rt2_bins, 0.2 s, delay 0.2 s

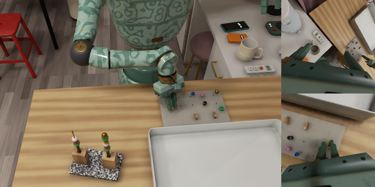R 518 -66 42, 33 9 -94, 27 -96 1, 14. L 338 412 280, 43 -3 -90, 38 -90 22, 110. Base. Camera 1078 -372 874, -61 19 -77, 30 95 0

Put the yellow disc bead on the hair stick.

0 136 97 144 128 127 120 255 128 128 128 128 128 128 0 128 128 128
